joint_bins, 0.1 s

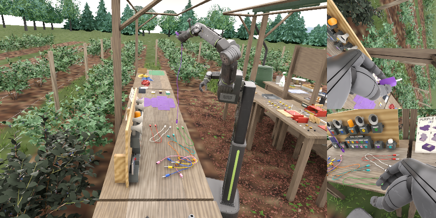R joints 103 118 -111 114 132 -72 -13, 268 -377 1180, -36 67 -65, 93 33 -17, 21, tips 12 23 105, 18 56 105, 3 57 105, -10 57 102, -23 58 92. L joints 3 136 41 96 137 -46 147, 464 167 1709, 60 -79 11, -57 -33 75, 3, tips 13 -28 104, 13 -48 105, 5 -38 52, -8 -37 47, -18 -35 43. Torso joints 919. Base. Camera 108 1770 1739, 24 -90 -35, -96 -28 5

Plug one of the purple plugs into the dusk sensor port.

128 128 127 128 128 128 127 67 128 128 128 128 128 128 128 128 128 128 128 128 128 128 128 128 128 127 129 128 129 128 0 128 128 128 128 128 128 128 128 128 128 128 128 128 128 128 125 128 128 128
